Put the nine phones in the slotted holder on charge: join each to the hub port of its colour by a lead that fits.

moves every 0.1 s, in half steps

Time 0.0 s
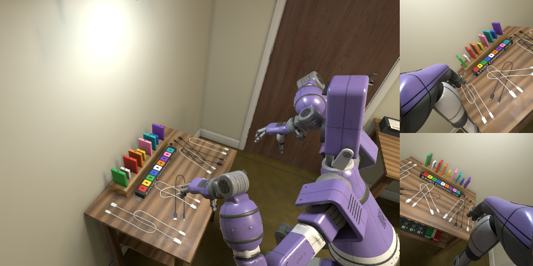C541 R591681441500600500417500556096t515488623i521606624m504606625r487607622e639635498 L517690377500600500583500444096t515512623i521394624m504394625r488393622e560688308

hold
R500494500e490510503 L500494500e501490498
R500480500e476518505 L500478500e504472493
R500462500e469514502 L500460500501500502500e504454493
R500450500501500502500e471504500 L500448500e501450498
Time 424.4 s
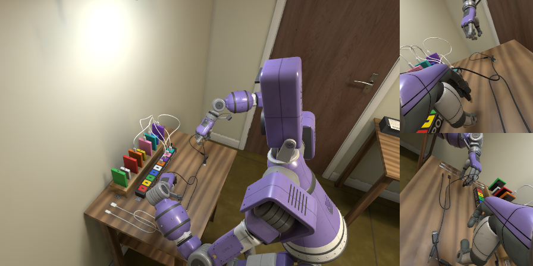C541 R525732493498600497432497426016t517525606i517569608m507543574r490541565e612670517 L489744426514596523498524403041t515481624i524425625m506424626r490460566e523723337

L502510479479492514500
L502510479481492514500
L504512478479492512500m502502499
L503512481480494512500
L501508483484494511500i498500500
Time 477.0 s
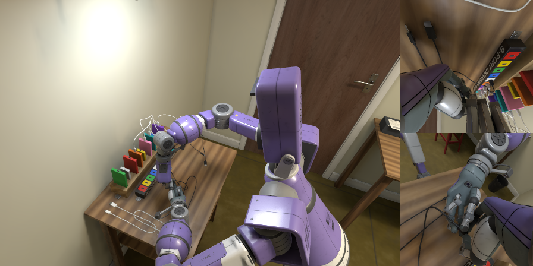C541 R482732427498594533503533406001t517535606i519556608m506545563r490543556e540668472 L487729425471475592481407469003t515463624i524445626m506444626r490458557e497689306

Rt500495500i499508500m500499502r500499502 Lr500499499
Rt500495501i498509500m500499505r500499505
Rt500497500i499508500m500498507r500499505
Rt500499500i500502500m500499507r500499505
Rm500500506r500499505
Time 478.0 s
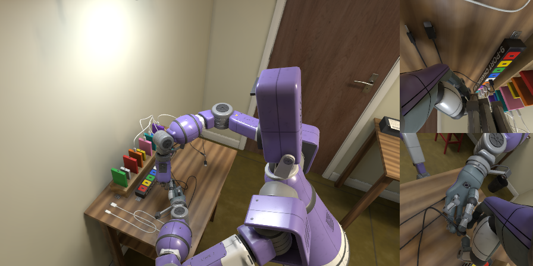C541 R481730426498594533503533406010t517530606i518565608m506543574r490540566e540667471 L487729425471475592481407469003t515463624i524445625m507444626r490457556e497689306

R487462512
R489460520
R492464523
R494474516
hold
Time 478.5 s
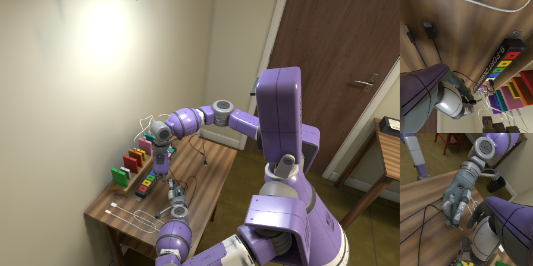C541 R479721430498594533503533406010t517530606i518565608m506543574r490540566e540663471 L487729425471475592481407469003t515463624i524445625m507444626r490457556e497689306

hold
hold
R513504515496506501500
R526508532494514502500 L500498500499498498500
R542512555490524503500e564506565 L494496502504494491500i499506498
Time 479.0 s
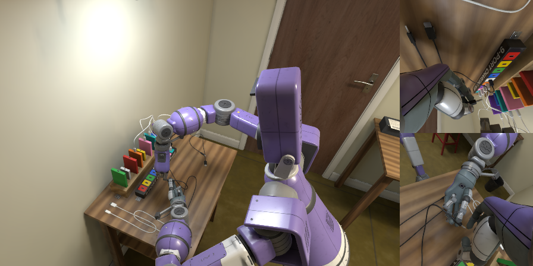C541 R481721433499595531499531405010t517530606i518565608m506543574r490540566e543664475 L487729425471475592481407469003t515463624i524445625m507444626r490457556e497688306

R554514568487530506500e584508576 L489492505509490481500
R564518580483534507500e606514582 L481486505514484467500
R569520584481538505500e612516574 L477480506515478458500
R573520590481540505500 L471478508519474451500
R573520590481540505500 L470476511521472448500
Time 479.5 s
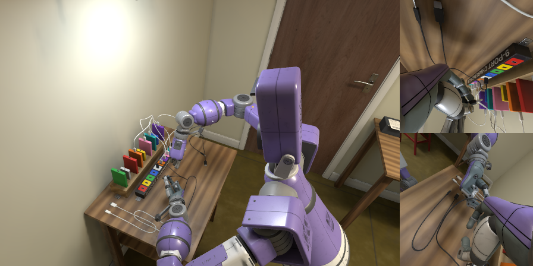C541 R497726453502599517468516407010t517530606i518565608m506543574r490540566e569667494 L481726426450476583461420454003t515463624i524445625m507444626r490457556e499693305

R570518588483538507500 L468474511521472448500
R570520588483538505500 L468472511521470448500
R567518583483536505500 L467474509522470446500
R561516576485534504500 L468474511522472446500
R551514563487528506500 L462472513522472446500
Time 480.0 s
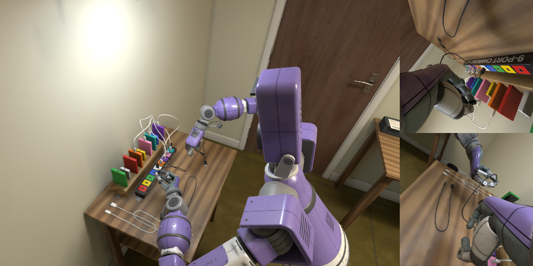C541 R514730473500600501439501421010t517530606i518565608m506543574r490540566e598669501 L472720428423493563446454429003t515463624i524445625m507444626r490457556e501699308

R536512546491520505500 L456472514521472448500
R519506522 L439478521521472448500
R507502509 L417484530521472448500
L399494539518474453500
L391502541516478460500m499509496
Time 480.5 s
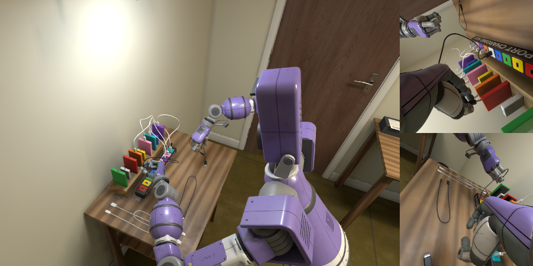C541 R519732479497600498432496426010t517530606i518565608m506543574r490540566e606669501 L454716433413521544453492412003t515463624i524445625m507444626r490457556e498699319

L399510539512484470500t501483494i498507497m498510495
L417518532507488481500t502481493i498508497
L439524526504494491500m499511495
L457526518501498496500m500510495
L476518509t501484494i499507497m500509495
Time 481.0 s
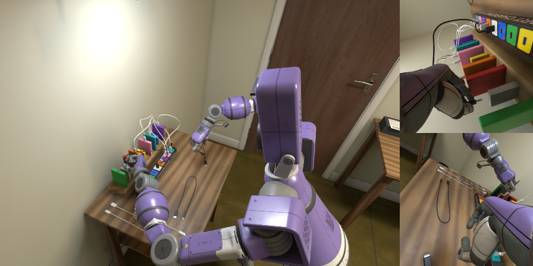C541 R519732479498600498433497426010t517530606i518565608m506543574r490540566e606669501 L434721441414533538462506408003t515463624i524445625m506445626r490457556e494695333

Lt501487495i499506498m499508496
hold
hold
hold
hold
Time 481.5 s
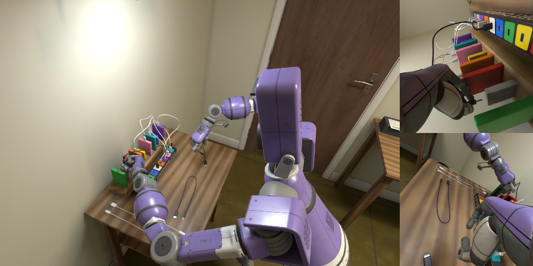C541 R519732479498600498433497426010t517530606i518565608m506543574r490540566e606669501 L433722441414533538462505408003t515463624i524445625m505445625r490457556e494695333

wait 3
L500506500502500499500
L500512500504500501500
L500516500
L500512500
L501506502
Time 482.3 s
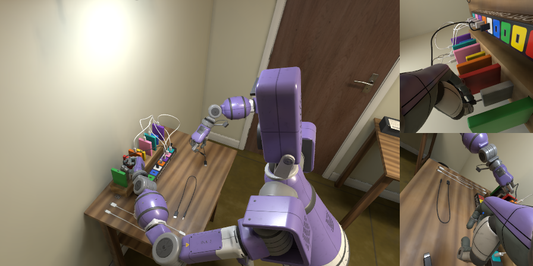C541 R519732479498600498433497426010t517530606i518565608m506543574r490540566e606669501 L433724441413532538462507408003t515463624i524445625m505445625r490457556e495698334

hold
Lt500487496
hold
hold
hold
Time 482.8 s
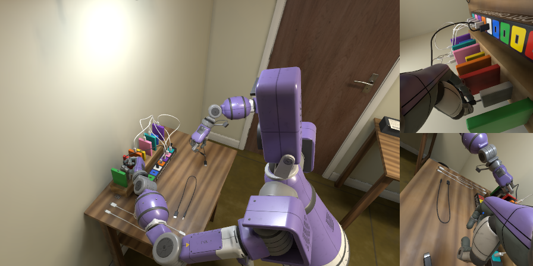C541 R519732479497600498433497426010t517530606i518565608m506543574r490540566e606669501 L433724441413532538462507408003t514463624i524445625m505445625r490457556e495698334

L499504498t502480493i498508497m500510495
L499508498501500498500t502479491i498509496m500511494
L499512496t502478491i498510496
L499514498502500499500t503476490i498511495m500513493
L499512498502500499500t504473488i497512495m499515492
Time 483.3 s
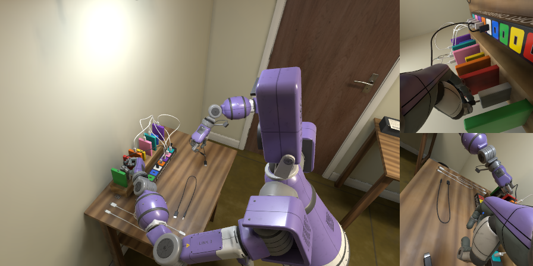C541 R519732479497600498433497426010t517530606i518565608m506543574r490540566e606669501 L433725441414532539461508408002t513462624i524446625m506444625r490457556e496699334

Lt505470486i497513494m499516491
L498508499
Lt506471486i497514494m504514493
hold
hold
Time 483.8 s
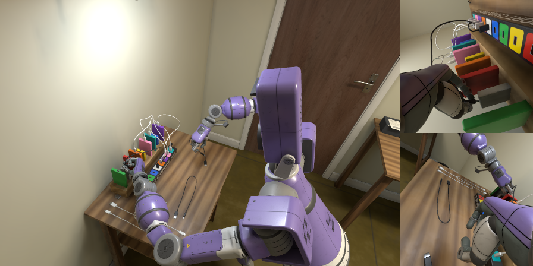C541 R519732479497600498433497426010t517530606i518565608m506543574r490540566e606669501 L433725441414532540461509408000t514460623i525445625m506446625r490457556e496699334

hold
hold
hold
hold
hold
L499510496t505468483i494518492m498517490
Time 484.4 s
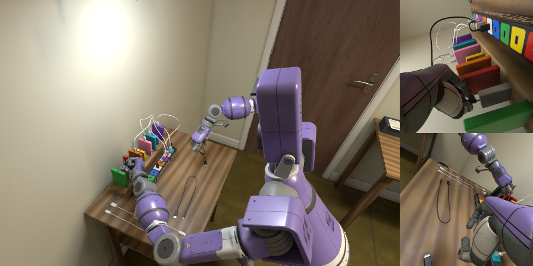C541 R519732479497600498433497426010t517530606i518565608m506543574r490540566e606669501 L433725441414532540461510408000t515460623i525445625m507446625r490457556e496699334

L498512494t506461476i493522489m498521487
L498514494499500498500t507460476i496524488
L501516496503500497500t507460475i500526487m499520487
L499520496505500496500
L499524496505500496500
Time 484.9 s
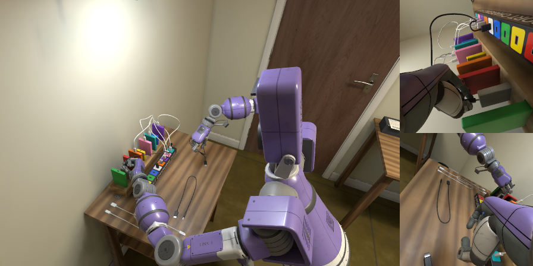C541 R519732479497600498433497426010t517530606i518565608m506543574r490540566e606669501 L433725441414531541461513409000t515458623i523443626m505448624r490457556e496700334

R498502501 L498526494503500497500
L500528494503498495500
hold
hold
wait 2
L496528495
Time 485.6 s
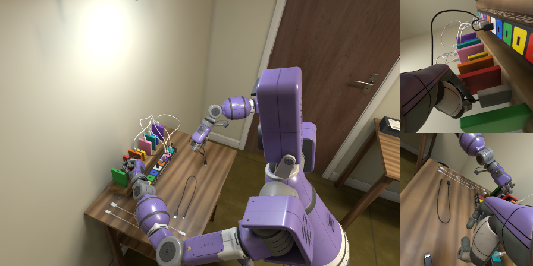C541 R519732479497600498433497426010t517530606i518565608m506543574r490540566e606669501 L433726440415530542461517409000t514458623i523443626m505448625r490457556e497702334

L494528493
L494528493497500497500
L495530491
L493530490499498496500
L493532490499498496500
